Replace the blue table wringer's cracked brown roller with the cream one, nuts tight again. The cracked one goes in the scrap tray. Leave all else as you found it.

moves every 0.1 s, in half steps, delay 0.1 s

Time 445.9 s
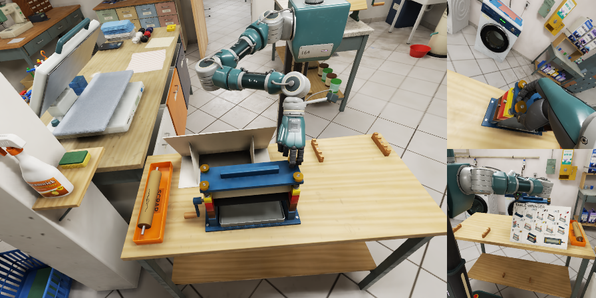C544 R544637373500600497472498404019t508531623i525562624m506568625r490543556l478542551e482598448

R496496501500558502500t517523492i497495498m499483493
Rt508522492
Rt499518493i498494498m499480492
Rt494513495i499493498
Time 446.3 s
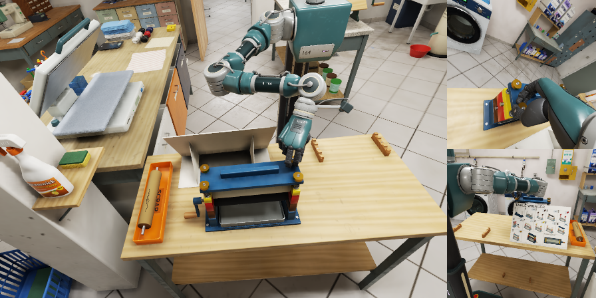C544 R544638371499600497444497417008t525540621i523559623m506566625r490543556l478542551e489599441

Rt493513495i499494498
Rt496508497i500497499m499489495
Rt499502499i500500499m499498499
Rt500500499i500501500m500501500
Rt500499500i499501500m500501500
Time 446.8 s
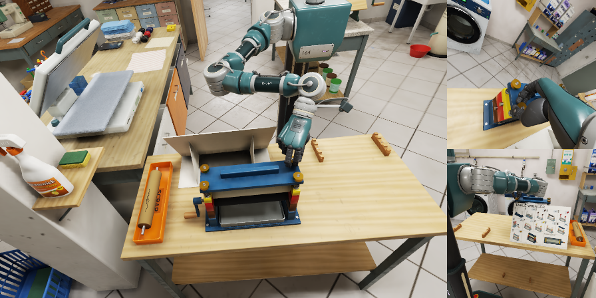C544 R544637371499600497444497417009t525539622i523559623m506566625r490543556l478542551e489598441

Rt498498500i499501500m500501500
Rt497498500i499501499m500502499
Rt493489501i500507500m500507499r500499502l500499502
Rt489485502i500510501m500506500r500499504l501498503
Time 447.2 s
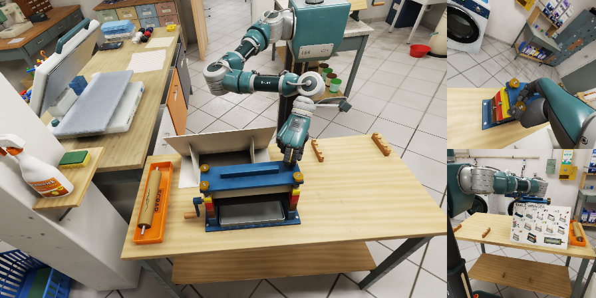C544 R543637372499600497443497418017t528535622i523565624m506569625r490542556l478542551e489598441

Rt487483502i500511501m500502500r501497505l501498506
Rt489489501i501504501r500499506l500500504
R504492501t496498501i501499501m500499500l500500503
R504474501t501502500r500501503l500500502
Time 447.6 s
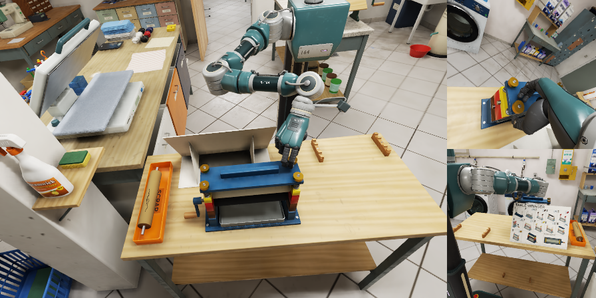C544 R542637373499600498443498418042t513517624i524575625m506573625r490540563l478540557e489598441

R501454504t502497500i500505500m500506500r500500502
R494444509t501490500i500511500m500512500r500500502
R481442518t500485500i500516500m500516500l501500501
R461444530500496500500t500483500i500517500m500517500e459468531
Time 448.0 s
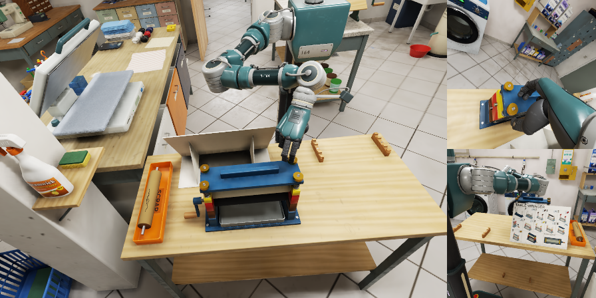C544 R542628373499600498443498418055t515512624i524582626m507582625r490540566l478540558e489596441

R443446542502492500500t500482500i500517500m500517500l501499501e445470548
R431448551502490500500t500484499i499512500m500516500e436474564
R430450555502490500500i500509499
R431454553502490500500
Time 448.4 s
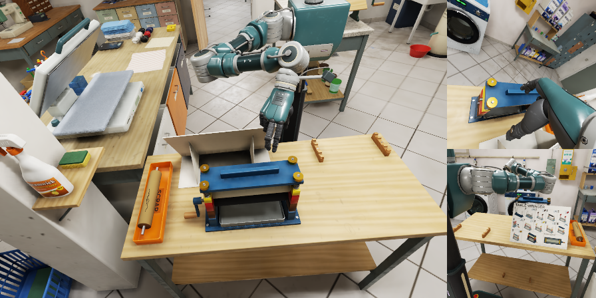C544 R530618381499600498447498415096t515490624i524602625m507604625r490540566l479539560e479590449

R440460547504490499500
R452468536502492500500
R470478525
R486488513500498500500
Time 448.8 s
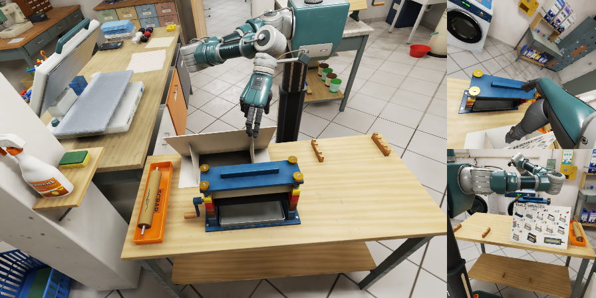C544 R518610390500600499453499412096t515488623i524605624m507606625r490540566l479539560e470586462

R499496504
hold
hold
R487506495500490500500t500501500i500496501m500498500
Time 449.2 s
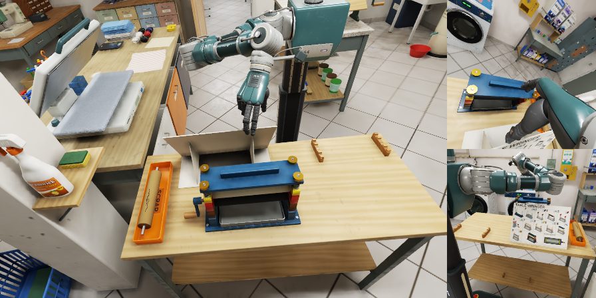C544 R517610391500600500453500412096t515488623i524606624m507606625r490540566l479539560e468586465

R467516486500478500500t500506501i500489501m500493500
R440526478500462500500t500511501i500485501m500488500
R424534469498450500500t500515501i500488500m500488500
R408542460498438500500t500512500i500489500m500488500
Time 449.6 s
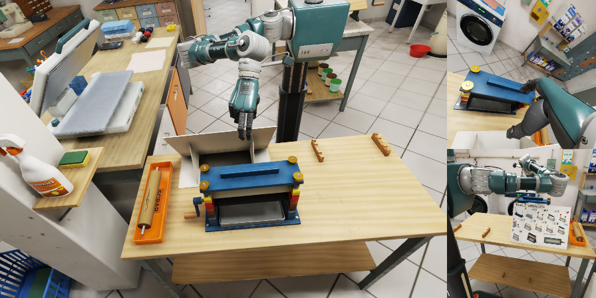C544 R509613387500600500471500404082t515497624i524592626m507596625r490540566l479539560e465587471

R397546456498432500500t500511500i500488500m500488500
R395546454498432498500t500513500i500489500m500488500
R399544456496434499500i500495500m500489500
R408542460496440501500t500503500i500497500m500495500
